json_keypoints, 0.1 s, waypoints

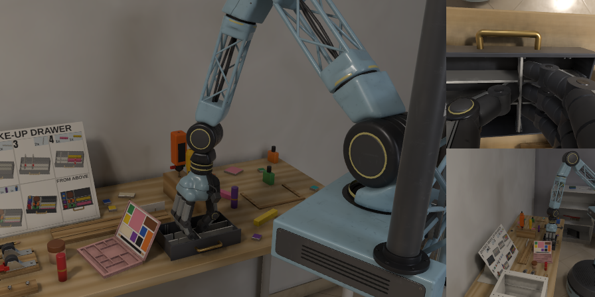R 563 13 45, 3 9 -100, 40 91 10, 0, tips 0 -12 175, 30 9 178, 0 10 177, -30 10 178. Base. Camera -289 972 782, 58 -73 -36, -78 -63 3
{"arm": {"points": [559.3, 1.3, 164.9, 559.3, 3.4, 44.5, 567.3, 21.7, 46.4], "thumb": [0.0, -12.0, 175.4], "index": [30.3, 8.8, 178.2], "middle": [0.0, 9.8, 177.4], "ring": [-30.3, 10.0, 177.9]}, "base": [0.0, 0.0, 0.000]}

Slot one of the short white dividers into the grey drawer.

{"arm": {"points": [558.4, 1.5, 204.6, 559.1, 3.1, 84.2, 567.0, 21.5, 86.2], "thumb": [0.0, -1.9, 171.0], "index": [30.3, 2.2, 175.6], "middle": [0.0, 5.4, 175.7], "ring": [-30.3, 4.4, 176.2]}, "base": [1.0, 0.0, 0.000]}
